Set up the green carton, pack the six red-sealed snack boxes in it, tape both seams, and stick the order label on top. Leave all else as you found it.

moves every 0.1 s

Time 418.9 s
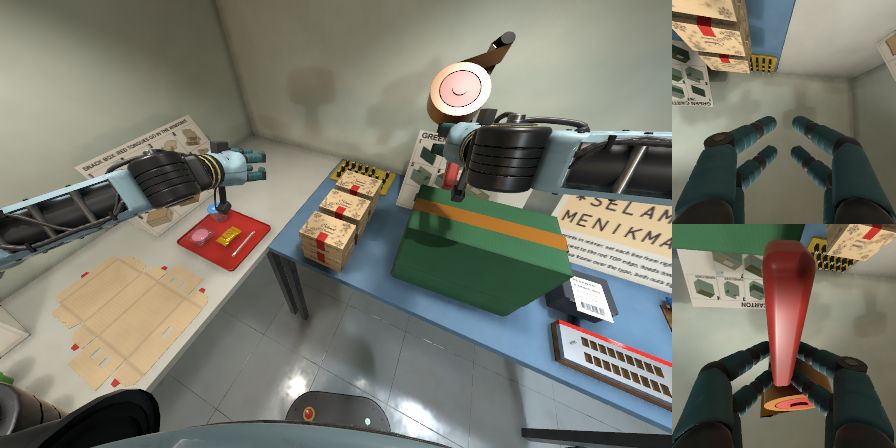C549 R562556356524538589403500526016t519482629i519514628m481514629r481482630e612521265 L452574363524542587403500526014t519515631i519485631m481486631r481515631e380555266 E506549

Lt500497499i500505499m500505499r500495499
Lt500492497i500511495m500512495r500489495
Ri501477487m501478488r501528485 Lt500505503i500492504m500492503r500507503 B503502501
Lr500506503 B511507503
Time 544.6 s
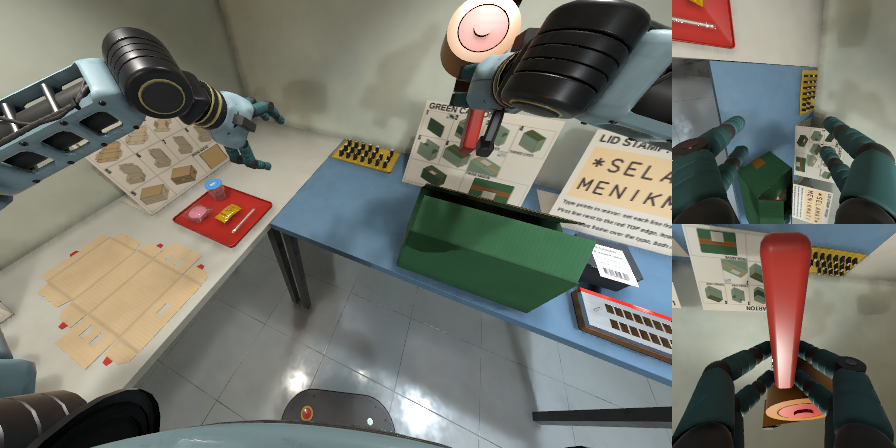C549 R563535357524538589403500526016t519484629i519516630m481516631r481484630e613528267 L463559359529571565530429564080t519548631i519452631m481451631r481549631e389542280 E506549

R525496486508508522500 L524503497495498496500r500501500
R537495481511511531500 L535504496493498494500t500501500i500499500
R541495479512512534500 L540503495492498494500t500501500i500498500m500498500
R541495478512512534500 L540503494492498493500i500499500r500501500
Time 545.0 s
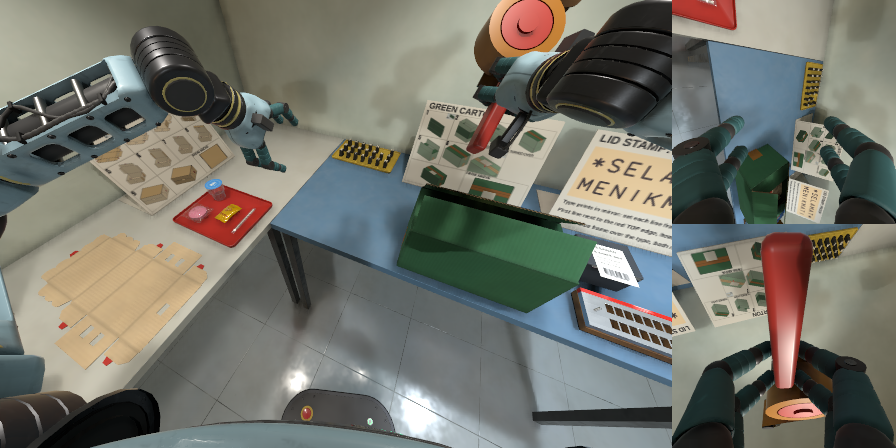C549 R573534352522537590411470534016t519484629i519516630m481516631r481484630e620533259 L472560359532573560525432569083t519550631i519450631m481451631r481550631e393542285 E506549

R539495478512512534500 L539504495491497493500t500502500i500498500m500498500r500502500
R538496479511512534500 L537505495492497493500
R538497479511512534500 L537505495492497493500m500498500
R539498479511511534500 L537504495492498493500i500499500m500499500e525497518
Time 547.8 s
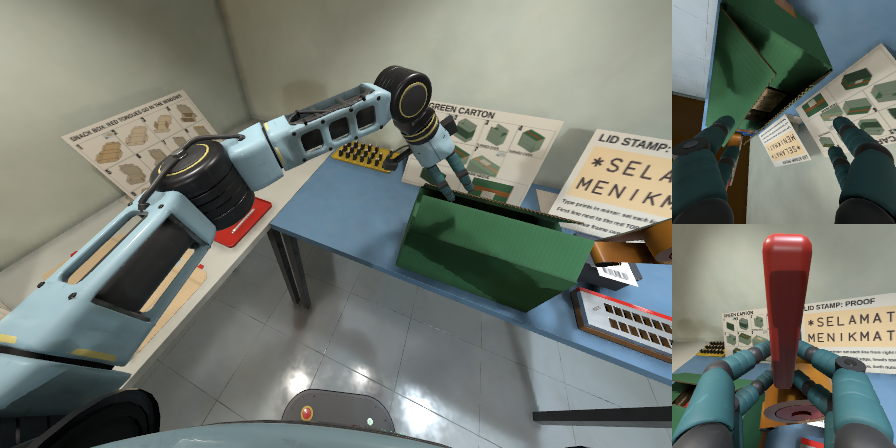C549 R664560308509521597596525485016t519484630i519516630m481515630r481483630e616574196 L562572352565574517484491598102t519559631i519441631m481441631r481559631e459547306 E506549

R538529479506506537500 L530507496494497494500
R537529479506506537500 L523509496495498495500
R537530479506506536500 L517511497496499496500
R536530480505506536500 L510513498498499497500
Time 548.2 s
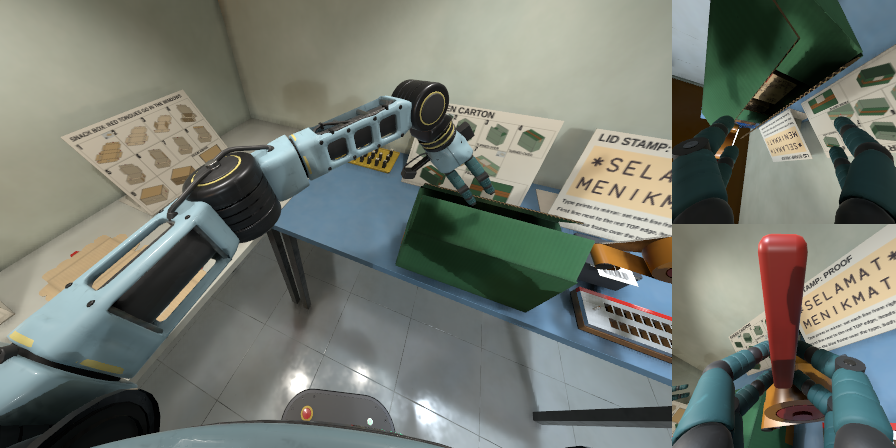C549 R677570302507518598575564483016t519483630i519515630m481515630r481483630e616577199 L571575351569571514481499598103t519560631i519440631m481440631r481560631e468549303 E506549

R534531481505505534500 L504516498499498499500
R527531484504505530500 L500519499500497499500
R520532488504504525500 L499523498500495500500
R509532493502503517500 L498527498500492500500e496508502
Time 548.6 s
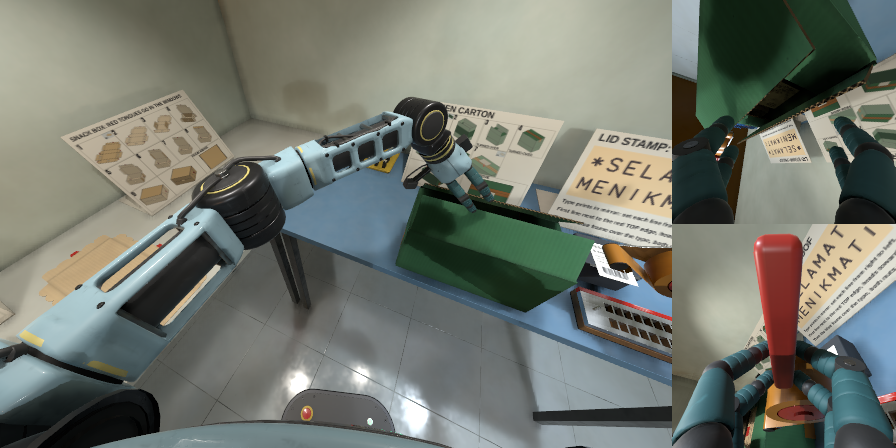C549 R687581297506516599547587483016t519483630i519515630m481515630r481484630e618577203 L572581351569571515478500598103t519560631i519440631m481440631r481560631e468552303 E506549

R500533497501502511500 L498529498500490500500
R492533501 L497531499500488500500
R487532504 L498532499500487500500
R483528506 L498530499500488500500
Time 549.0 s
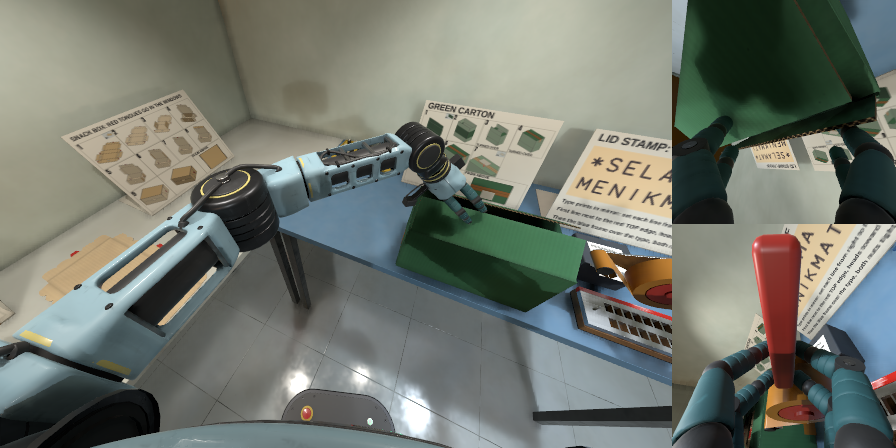C549 R687593297506516599539591483016t519483630i519515630m481515630r481484630e617581204 L572591351567571524466500594105t518560631i519439631m481440631r481560631e466555304 E506549

R481523508501500501500 L499526499500490500500
R479514509 L499519499
R477507509500500502500 L499513500i500502501
R480501508500500504500 L499509500500498500500
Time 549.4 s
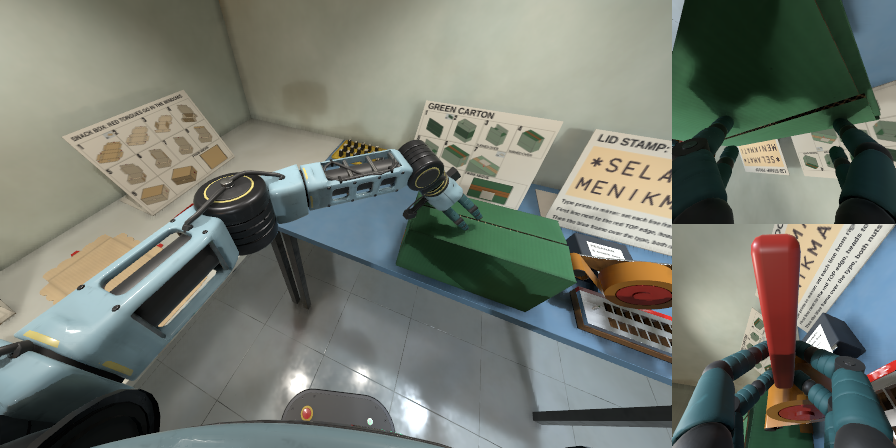C549 R681599300506515599538591483016t519483630i519515630m481515630r481484630e614585203 L572596351565571529459500591103t517559631i519440631m481440631r481560631e466557305 E506549

R484500506500501507500 Lt503501500
R488498505501501508500 Lt503501499
R491499504501501509500t500518492i500473485r500531483e498503499
R494498502501500507500 L499505500500499501500t504501499
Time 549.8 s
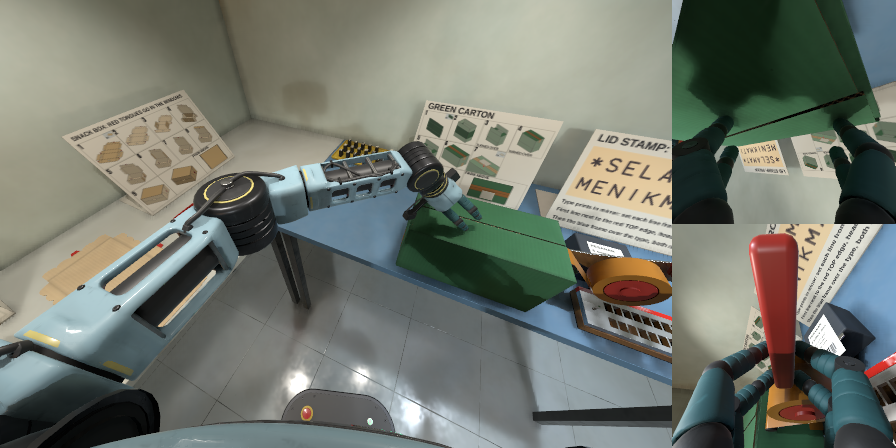C549 R677599302507516598531593483016t518483630i519515630m481516630r481485630e612585201 L572596351565570529458500591103t517559631i519440631m481440631r481560631e466557305 E506549

R495498502
hold
Rm500467481r500528484 Lt504500500
hold
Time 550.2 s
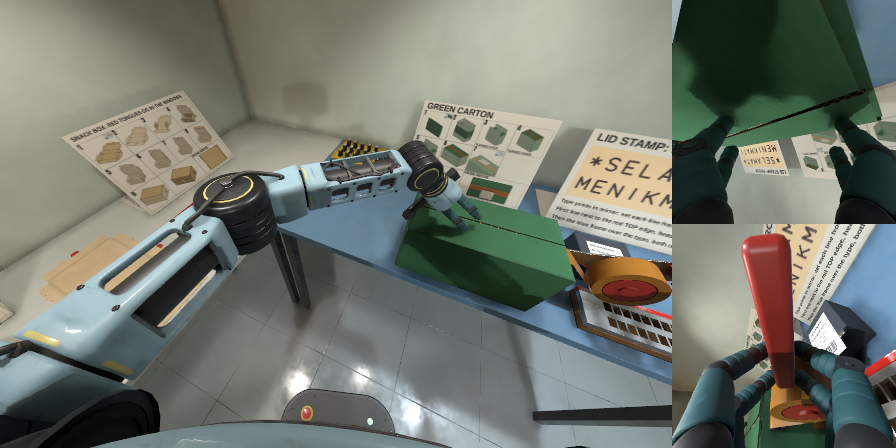C549 R676599302506516599529594483016t518483630i519515630m481517630r481485630e612586201 L572596351564571529459500591104t518560630i519440631m481440631r481560631e465557305 E506549

Li500502501
hold
R495497501
R495493501 Lt503500501
R495489502
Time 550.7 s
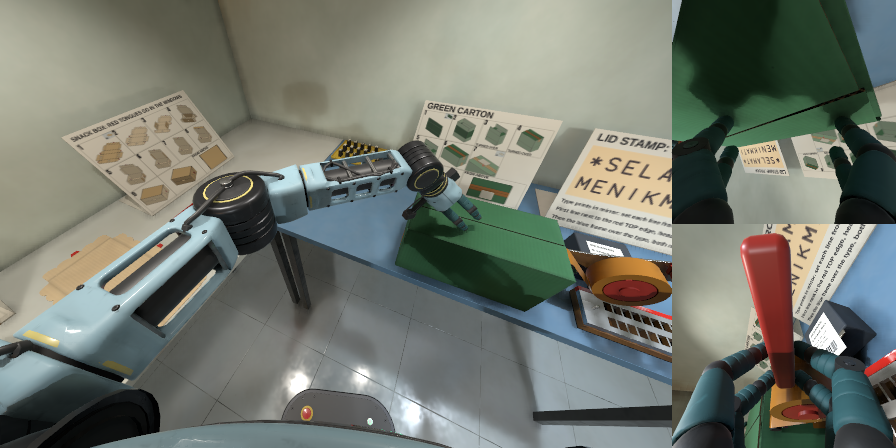C549 R676599302506516598529594483016t518483630i519515630m481517630r481485630e611586201 L572596351564571530459500591104t519561631i519440631m481440631r481560631e465557305 E506549

R495484502 L498505501
R495479502500500499500 Lt502499500
R494470503498499493500i500475487m500467481
R492458504496499486500 Lt500498500i500506501m500505501r500496501
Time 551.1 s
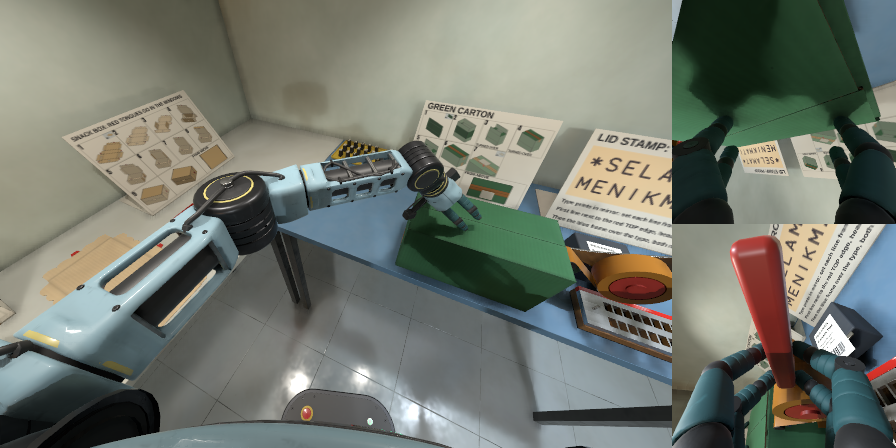C549 R675593302507517598532593482016t518482630i519514629m481517630r481486630e612583199 L572596352564571530458500591104t519560631i519439631m481440631r481560631e466557305 E506549

R489448505493499480500 Lt500494501i500512502m500511502r500489502
R486443505491499476500
R482443507490499474500 Lt500495501i500510502m500505501r500494501
R477446510489498473500 Lt501497501i500507502m500499500r500501500
